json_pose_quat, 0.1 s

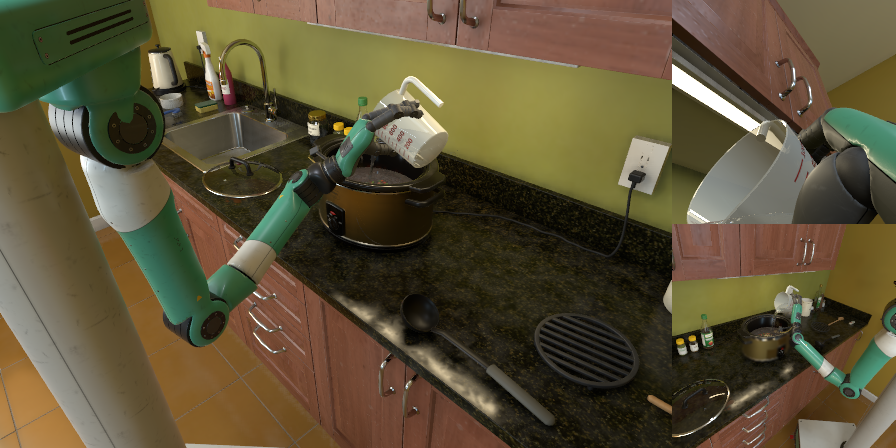R 464 -442 324, 36 -93 -2, -38 -17 91, 105, tips 20 -5 153, 29 123 156, 5 118 154. Camera -511 -383 718, 83 10 -55, 8 -100 -6
{"arm": {"position": [0.464, -0.442, 0.324], "rotation": [0.644, 0.715, -0.020, 0.271], "gripper": 0.105, "thumb": [0.020, -0.005, 0.153], "index": [0.029, 0.123, 0.156], "middle": [0.005, 0.118, 0.154]}}

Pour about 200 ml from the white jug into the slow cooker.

{"arm": {"position": [0.465, -0.440, 0.325], "rotation": [0.655, 0.709, -0.005, 0.260], "gripper": 0.090, "thumb": [0.023, 0.040, 0.152], "index": [0.029, 0.099, 0.159], "middle": [0.006, 0.103, 0.154]}}
